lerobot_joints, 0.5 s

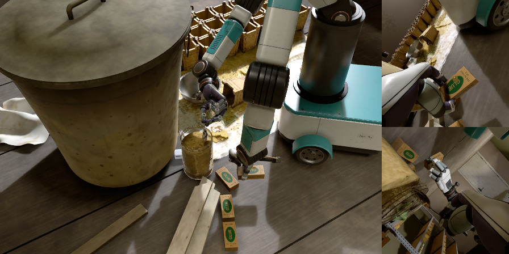R joints 49 -4 -75 48 130 -52 136, 372 294 263, 26 96 2, -95 26 -19, 0, tips 15 41 121, 24 54 121, 6 55 122, -8 29 64, -17 31 56. L joints 38 61 -97 78 47 14 -32, 237 343 86, 8 15 -98, -25 96 13, 36, tips 15 -19 122, 24 -71 123, 6 -71 122, -8 -28 65, -16 -31 57. Torso joints 6. Camera 182 1193 1204, 18 -67 -72, -98 -22 -4
{"right_j1.pos": 48.9, "right_j2.pos": -4.2, "right_j3.pos": -74.6, "right_j4.pos": 47.9, "right_j5.pos": 130.0, "right_j6.pos": -52.3, "right_j7.pos": 136.1, "right_grip.pos": 0, "right_thumb_x.pos": 15.4, "right_thumb_y.pos": 41.2, "right_thumb_z.pos": 120.6, "right_index_x.pos": 23.9, "right_index_y.pos": 53.6, "right_index_z.pos": 120.8, "right_middle_x.pos": 6.4, "right_middle_y.pos": 54.8, "right_middle_z.pos": 122.2, "right_ring_x.pos": -7.9, "right_ring_y.pos": 29.0, "right_ring_z.pos": 64.0, "right_little_x.pos": -17.2, "right_little_y.pos": 30.9, "right_little_z.pos": 56.3, "left_j1.pos": 38.4, "left_j2.pos": 60.6, "left_j3.pos": -97.0, "left_j4.pos": 77.7, "left_j5.pos": 46.6, "left_j6.pos": 14.4, "left_j7.pos": -31.8, "left_grip.pos": 39, "left_thumb_x.pos": 15.2, "left_thumb_y.pos": -19.4, "left_thumb_z.pos": 121.5, "left_index_x.pos": 23.8, "left_index_y.pos": -70.7, "left_index_z.pos": 123.1, "left_middle_x.pos": 6.5, "left_middle_y.pos": -71.1, "left_middle_z.pos": 122.5, "left_ring_x.pos": -7.7, "left_ring_y.pos": -28.2, "left_ring_z.pos": 65.0, "left_little_x.pos": -16.3, "left_little_y.pos": -30.9, "left_little_z.pos": 56.7, "t1.pos": 5.7}

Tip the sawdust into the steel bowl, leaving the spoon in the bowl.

{"right_j1.pos": 51.9, "right_j2.pos": -0.6, "right_j3.pos": -80.4, "right_j4.pos": 56.3, "right_j5.pos": 126.8, "right_j6.pos": -48.2, "right_j7.pos": 135.6, "right_grip.pos": 0, "right_thumb_x.pos": 17.1, "right_thumb_y.pos": 52.1, "right_thumb_z.pos": 115.9, "right_index_x.pos": 22.6, "right_index_y.pos": 48.3, "right_index_z.pos": 119.8, "right_middle_x.pos": 5.9, "right_middle_y.pos": 50.0, "right_middle_z.pos": 120.0, "right_ring_x.pos": -8.2, "right_ring_y.pos": 29.2, "right_ring_z.pos": 63.1, "right_little_x.pos": -17.0, "right_little_y.pos": 31.0, "right_little_z.pos": 57.4, "left_j1.pos": 39.0, "left_j2.pos": 60.5, "left_j3.pos": -97.5, "left_j4.pos": 77.4, "left_j5.pos": 46.2, "left_j6.pos": 14.5, "left_j7.pos": -31.2, "left_grip.pos": 24, "left_thumb_x.pos": 16.4, "left_thumb_y.pos": -29.9, "left_thumb_z.pos": 119.5, "left_index_x.pos": 22.8, "left_index_y.pos": -62.7, "left_index_z.pos": 121.9, "left_middle_x.pos": 6.3, "left_middle_y.pos": -66.8, "left_middle_z.pos": 121.4, "left_ring_x.pos": -7.9, "left_ring_y.pos": -28.3, "left_ring_z.pos": 63.2, "left_little_x.pos": -15.7, "left_little_y.pos": -31.0, "left_little_z.pos": 57.5, "t1.pos": 5.4}
